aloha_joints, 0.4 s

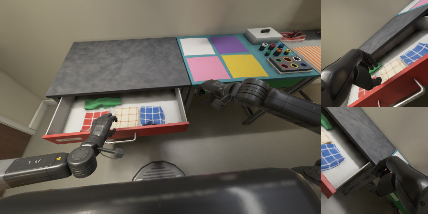R joints 35 73 -47 133 43 -52 41, 400 -235 953, 16 7 -99, 91 38 17, 30, tips 15 24 124, 21 69 125, 4 69 125, -12 69 122, -27 71 110. L joints 37 65 -92 142 -30 -74 95, 328 192 881, 44 -4 -90, -89 8 -44, 29, tips 15 -24 124, 21 -68 125, 4 -69 125, -12 -69 122, -28 -71 109. Torso joints 333. Base. Head -5 56. Camera 68 -7 1412, 55 -5 -84, -9 -100 0
[0.645, 1.142, -1.610, 2.477, -0.527, -1.292, 1.663, 0.30, 0.015, -0.024, 0.124, 0.021, -0.068, 0.125, 0.004, -0.069, 0.125, -0.012, -0.069, 0.122, -0.028, -0.071, 0.109, 0.602, 1.282, -0.823, 2.318, 0.747, -0.903, 0.719, 0.31, 0.015, 0.024, 0.124, 0.021, 0.069, 0.125, 0.004, 0.069, 0.125, -0.012, 0.069, 0.122, -0.027, 0.071, 0.110, 0.333, 0.000, 0.000, 0.000, -0.087, 0.976]

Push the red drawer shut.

[0.426, 1.038, -1.746, 2.351, -1.042, -1.495, 1.838, 0.31, 0.015, -0.024, 0.124, 0.021, -0.069, 0.125, 0.004, -0.069, 0.125, -0.012, -0.069, 0.122, -0.028, -0.071, 0.109, 0.602, 1.282, -0.823, 2.318, 0.746, -0.904, 0.719, 0.31, 0.015, 0.024, 0.124, 0.021, 0.069, 0.125, 0.004, 0.069, 0.125, -0.013, 0.069, 0.121, -0.027, 0.071, 0.110, 0.333, 0.000, 0.000, 0.000, -0.085, 0.976]
